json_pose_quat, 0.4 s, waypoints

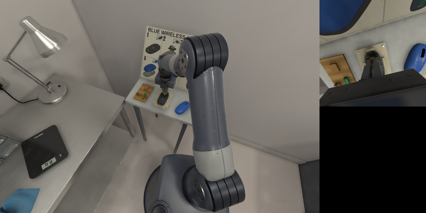R 533 229 891, 0 -1 -100, -19 -98 1, 6. Base. Camera 10 167 1533, 53 10 -84, 18 -98 0
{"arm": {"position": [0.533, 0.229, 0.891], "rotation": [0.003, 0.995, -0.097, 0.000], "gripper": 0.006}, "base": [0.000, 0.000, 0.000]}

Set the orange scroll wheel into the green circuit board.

{"arm": {"position": [0.533, 0.229, 0.889], "rotation": [0.004, 0.995, -0.097, 0.000], "gripper": 0.021}}
